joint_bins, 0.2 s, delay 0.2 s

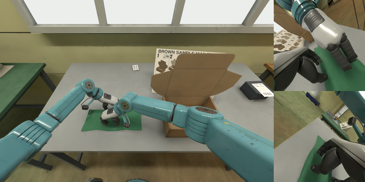R joints 56 -2 -84 60 70 -44 -27, 415 138 864, 0 0 -100, 11 99 0, 42, tips 15 18 124, 21 75 126, 4 76 126. L joints 43 20 -39 61 72 -71 -70, 502 140 865, 0 0 -100, -11 99 0, 42, tips 15 -18 124, 21 -75 125, 4 -76 125. Torso joints 411. Base. Head 0 48. Camera 116 0 1466, 67 0 -74, 0 -100 0

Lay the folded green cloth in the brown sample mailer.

125 123 130 114 133 131 115 112 128 128 128 128 128 128 128 128 128 129 124 128 115 129 132 119 113 128 128 128 128 128 128 128 128 128 128 128 128 128 128 128
